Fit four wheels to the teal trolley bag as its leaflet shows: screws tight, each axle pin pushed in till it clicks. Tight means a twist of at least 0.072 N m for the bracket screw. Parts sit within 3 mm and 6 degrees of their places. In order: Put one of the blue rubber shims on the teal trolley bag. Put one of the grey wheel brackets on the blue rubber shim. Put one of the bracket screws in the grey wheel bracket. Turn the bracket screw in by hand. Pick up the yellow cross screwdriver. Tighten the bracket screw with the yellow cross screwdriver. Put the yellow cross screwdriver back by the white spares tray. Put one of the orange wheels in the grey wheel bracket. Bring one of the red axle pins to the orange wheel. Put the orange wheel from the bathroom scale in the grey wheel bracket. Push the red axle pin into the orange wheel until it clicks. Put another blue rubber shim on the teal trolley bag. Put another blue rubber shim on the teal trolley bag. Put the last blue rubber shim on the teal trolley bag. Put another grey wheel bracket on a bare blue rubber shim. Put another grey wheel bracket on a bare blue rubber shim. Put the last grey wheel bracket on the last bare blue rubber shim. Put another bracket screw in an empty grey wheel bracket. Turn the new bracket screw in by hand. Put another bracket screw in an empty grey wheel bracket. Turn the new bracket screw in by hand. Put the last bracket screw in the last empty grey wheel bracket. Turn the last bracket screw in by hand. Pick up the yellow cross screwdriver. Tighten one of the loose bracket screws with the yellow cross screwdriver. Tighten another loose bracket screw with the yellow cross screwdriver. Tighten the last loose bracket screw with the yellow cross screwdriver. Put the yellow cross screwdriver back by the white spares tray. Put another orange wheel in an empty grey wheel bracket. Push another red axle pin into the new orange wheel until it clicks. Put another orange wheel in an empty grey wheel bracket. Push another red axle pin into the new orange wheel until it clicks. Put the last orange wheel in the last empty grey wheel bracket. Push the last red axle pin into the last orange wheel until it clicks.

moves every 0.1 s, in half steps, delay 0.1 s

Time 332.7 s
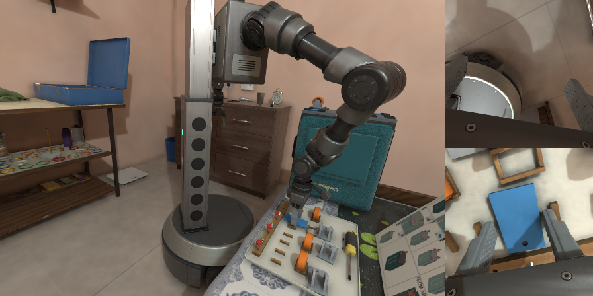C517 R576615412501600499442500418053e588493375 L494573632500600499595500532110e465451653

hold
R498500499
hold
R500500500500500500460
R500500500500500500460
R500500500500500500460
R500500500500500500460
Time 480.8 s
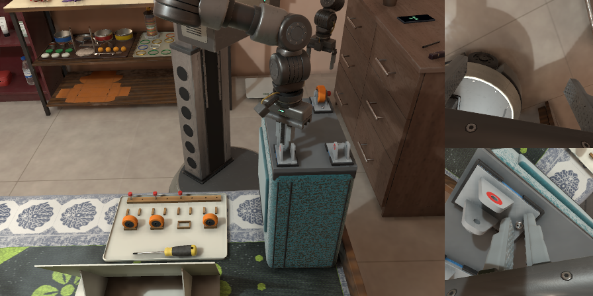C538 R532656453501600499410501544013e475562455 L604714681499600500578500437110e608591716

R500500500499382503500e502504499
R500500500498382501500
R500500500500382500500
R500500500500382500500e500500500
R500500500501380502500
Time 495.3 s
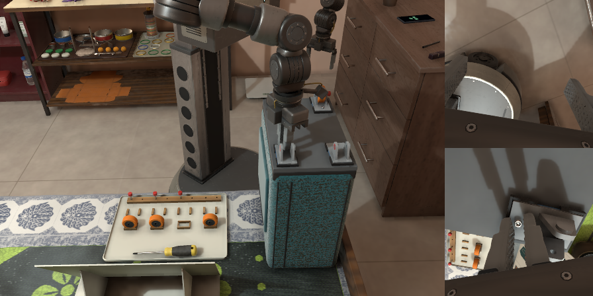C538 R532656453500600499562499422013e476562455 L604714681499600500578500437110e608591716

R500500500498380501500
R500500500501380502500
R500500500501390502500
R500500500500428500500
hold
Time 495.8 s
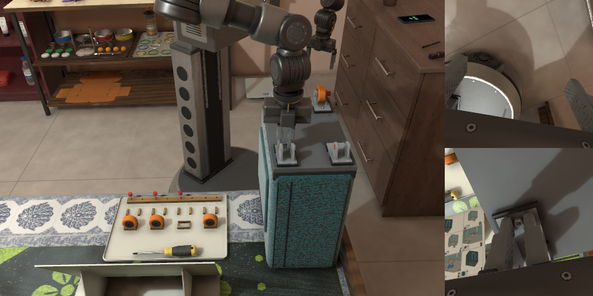C538 R532656453500600499600500503013e476561455 L604714681499600500578500437110e608591716

R500498500500494500500
hold
R500500500
R500500500500502500487
hold
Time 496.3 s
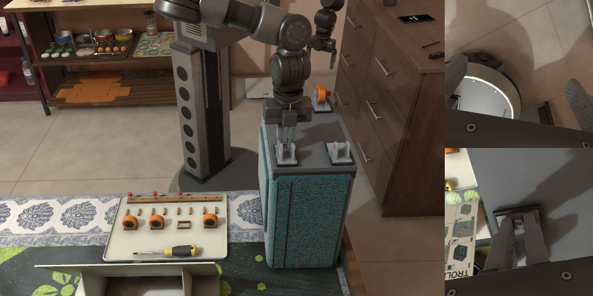C538 R532656453501600499600500505008e476561456 L604714681499600500578500437110e608591716

R500500500500500500500
hold
R500500500500524500500
R500500500500566500500
R500500500500598500500
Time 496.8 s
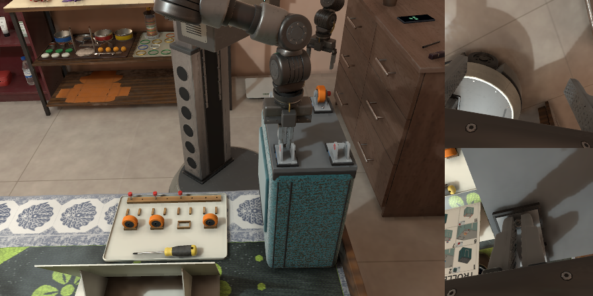C538 R532656453500600499597500476008e476562455 L604714681499600500578500437110e608591716

R500500500499608498500
R500500500499610498500e494510496
R500500500501612497500
R500500500501614497500
R500500500499612498500
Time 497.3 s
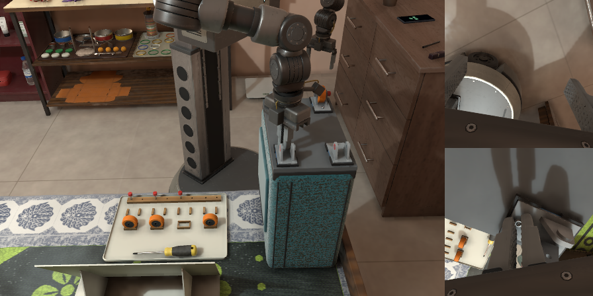C538 R532656453500600499544499410008e475565454 L604714681499600500578500437110e608591716

R500500500499612498500e499508498
R499500498499612498500
R499500498499614498500e500502500
R501500497500614500500e503494501
R501500497500614500500
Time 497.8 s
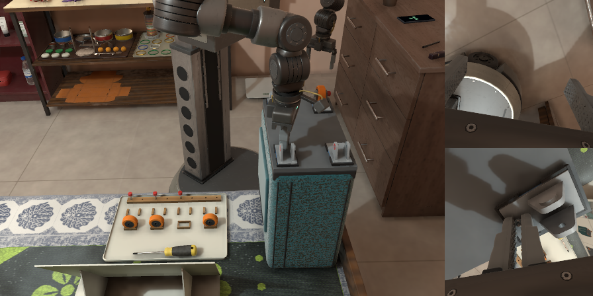C538 R532656453500600499450499414008e475567454 L604714681499600500578500437110e608591716

R501500497499610498500
R501500497499612498500e498496501
R499500498499614498500e502488504
R498500496499614498500
R498500496500612500500
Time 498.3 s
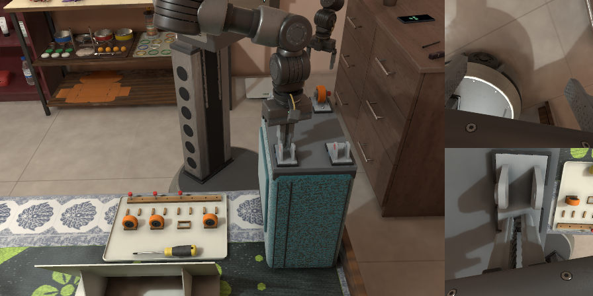C538 R532656453501600499400500493008e475567454 L604714681499600500578500437110e608591716

R498500496500612500500e503496501
R498500496499614498500e503490503
R498500496499614498500
R498500496500610500500
R498500496500612500500e503496501
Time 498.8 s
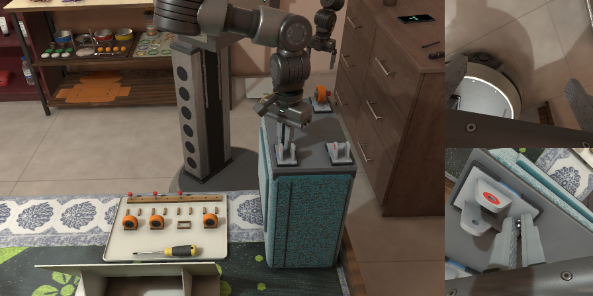C538 R533656453500600499446501584008e474568453 L604714681499600500578500437110e608591716

R499498498500614500500e503488503
R499498498499614498500
R499498498499612498500
R499500498500588500500e499508498
R499500498500548500500
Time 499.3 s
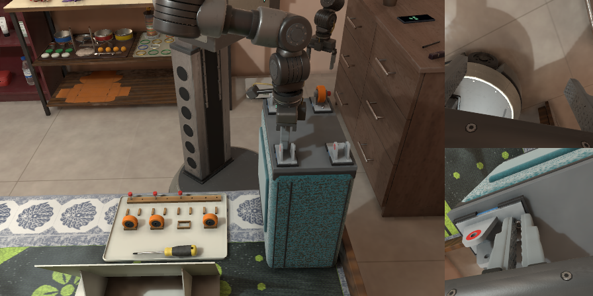C538 R532656453500600499526501596008e474568453 L604714681499600500577500437110e608591716

hold
hold
hold
R501500497500500500510
hold
hold
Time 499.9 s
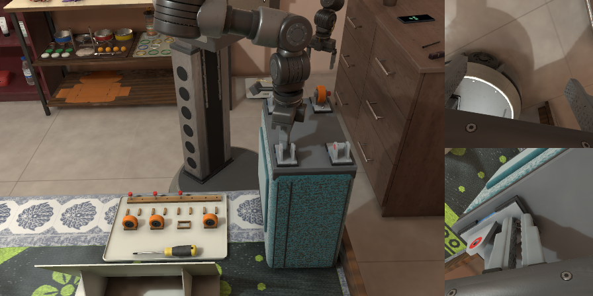C538 R532656453500600499534501594017e474568453 L604714681499600500578500437110e608591716

hold
R498480501e499474507
R499444503e495446515
R501420502e492436518
R499422503e495440519
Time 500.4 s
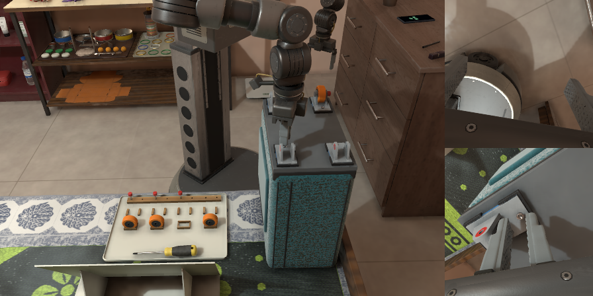C538 R533647453501600499533501594018e474560455 L604714681499600500578500437110e608591716

R498448501e496452517
R499476498
hold
hold
hold
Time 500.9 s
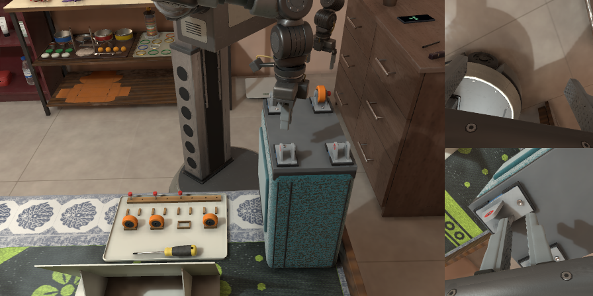C538 R532641453500600499533501594018e473554458 L604714681499600500577500437110e608591716

R501500502
R503500501500498500500 B500500498
R507500501 L503500497 B500500495
R510500503500498500500 L505500491500502500500 B500500491
R512500504500498500500 L507500486500504500500 B500500488
R517500504500496500500 L507500486500504500500 B500500484
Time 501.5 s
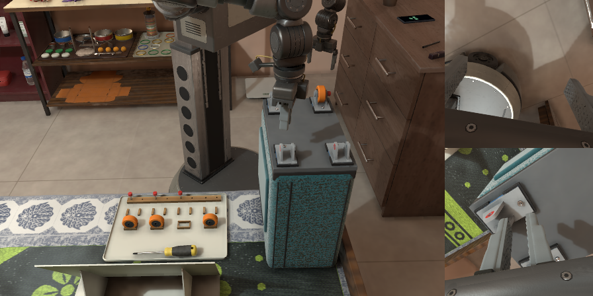C538 R531641453500600499533501594018e472554458 L606714678499600500576500435110e611592713

R521500504500496500500 L507500486 B500500482
R528500506500494500500 L508500488500502500500 B500500480
R534500510500494500500 L507500491500504500500 B500500478
R539500510499492498500 L505500491 B500500477
R543500510499492498500 B500500477
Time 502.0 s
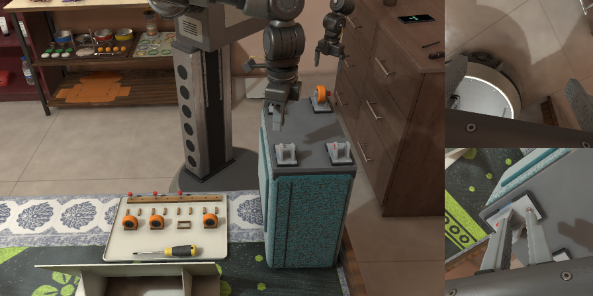C538 R527641452500600499536501593018e468554461 L613714667499600500569500428110e620593702

R545500510500492500500 L501498497 B500500478
R548500511500492500500 B500500479
R547500513500492500500 B500500480
R544498512500492500500e541494511 L497500503 B500500482
R541498509500492500500e539492512 L497500508500498500500 B500500485
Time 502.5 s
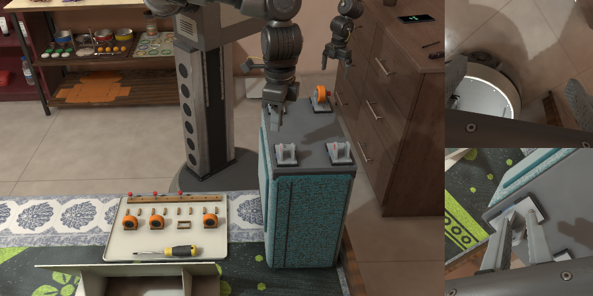C538 R527641452500600499537501593018e469553465 L617714656499600500563500422110e627593692

R536498509500492500500 L496500510 B500500488
R532500509500494500500 L496500512500498500500 B500500491
R526500507500494500500 L495500513500496500500 B500500495
R521500504 L493500516
R519500505499496498500 L493500514500496500500
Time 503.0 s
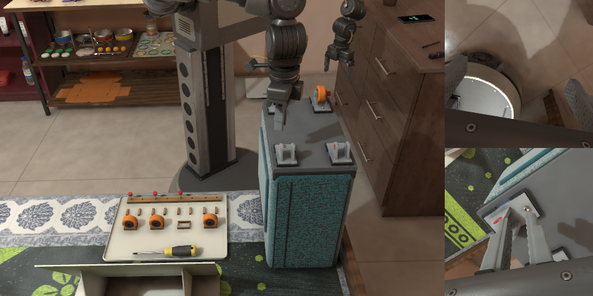C538 R530640452500600499534501594018e472553467 L618714655499600500562500422110e628592690

R512500504 L494500511
R510500503500498500500 L497500508
hold
hold
hold
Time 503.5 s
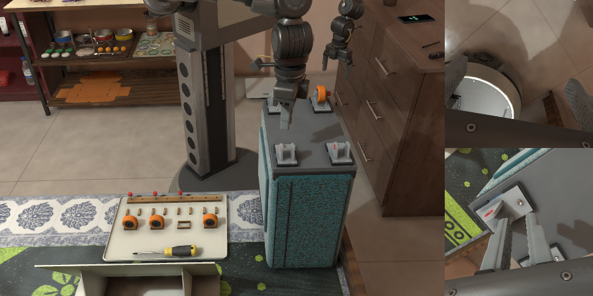C538 R533641453500600499533501595018e475553468 L617714657499600500563500423110e628591691

R488498513503488501526
R476496527505476502500
R465496536505468502500
R459500538505464502500
R456504542507462501500
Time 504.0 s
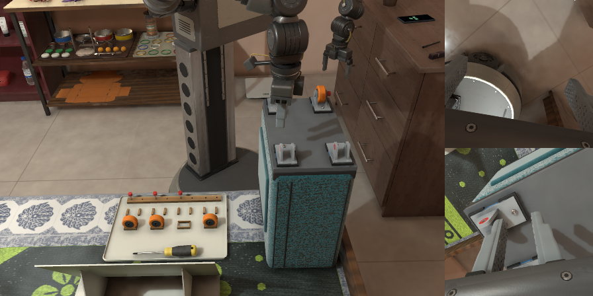C538 R527640460499600502513498599044e469552467 L617714657499600500563500423110e628591691

R454508540507460501500
R451510539507460501500
R450512537508460503500e467494498
R450516536508460503500e469496498
R451518533507458501500e468500496
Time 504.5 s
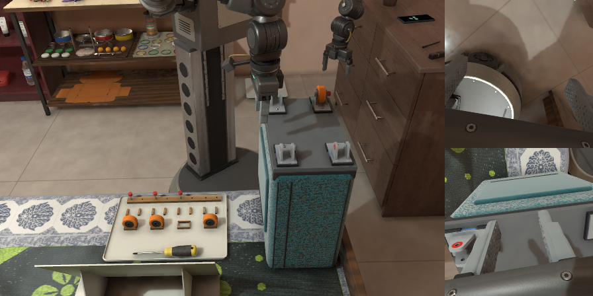C538 R514643469495600507478492597044e460551466 L617714657499600500563500423110e628591691

R450520531509460501500
R447522528509460501500
R447524524507460501500
R448526521506458500500
R449530519506458500500
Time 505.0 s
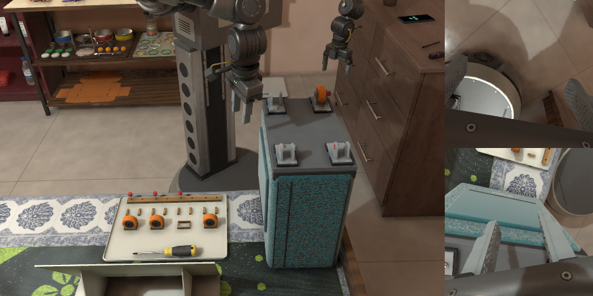C538 R503648476492599510448487585044e451554464 L617714657499600500563500423110e628591691

R448534517508460499500
R448536510507460501500
R451536507507460501500
R451538503506458500500e470534491
R454540499508460499500e468542489
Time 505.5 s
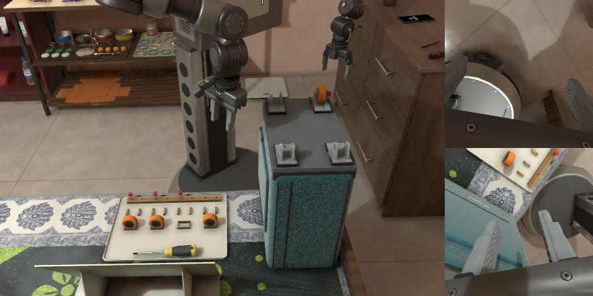C538 R489658479488598513419482557044e444560462 L617714657499600500563500423110e628591691

R455544495508460499500
R458544491506460500500
R459546489506458500500
R461546488506458500500
R464548485506460500500
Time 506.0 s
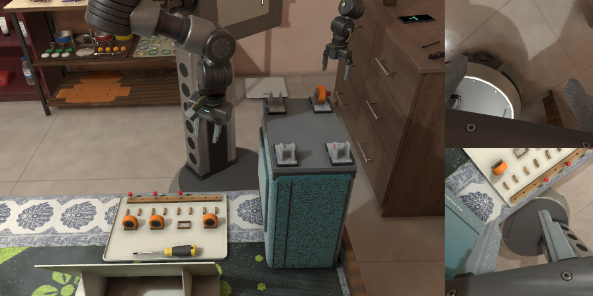C538 R478669477483598515405480523044e438569460 L617714657499600500563500423110e628591691

R466548481506460500500
R468550479506460500500e489542494
R469550478508458499500e487546495
R471550477509460501500e493538494
R472550475507458501500
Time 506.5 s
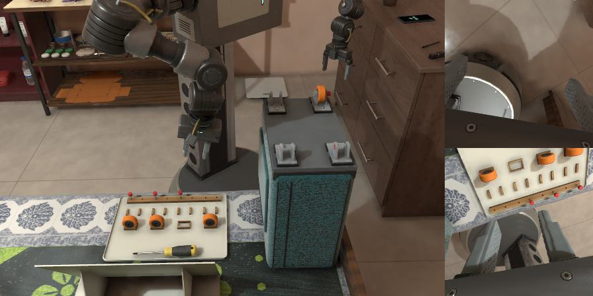C538 R470682472478597515403480487044e436579459 L617714657499600500563500423110e628591691

R476552473506460500500e503538497
R477552475506460500500e497544497
R476552473509460501500
R479552474509458501500
R482554473507458501500e514542498
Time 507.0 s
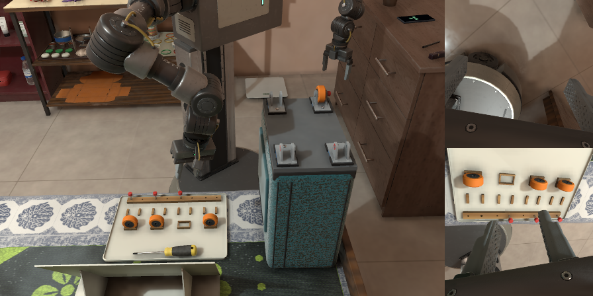C538 R465694465473595514412482456044e438588458 L617714657499600500563500423110e628591691

R484554472507460501500e511544500
R485554474509460501500e515544500
R485556474509460501500e512550502
R488556475508460503500
R488558475508460503500e523548504
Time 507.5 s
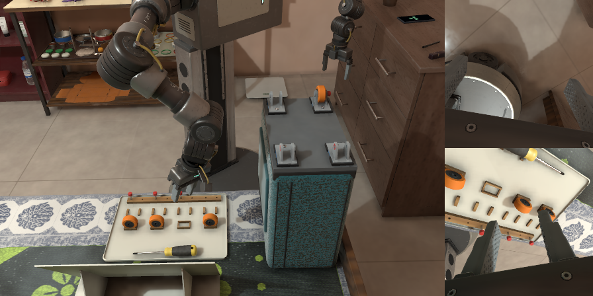C538 R461708459468594510433485427044e442601458 L617714657499600500563500423110e628591691

R490556476510460503500e524548505
R489558479510460503500e518554508
R489560479509460505500e522556511
R492560480509460505500e531552511
R493560483510460504500e529554514
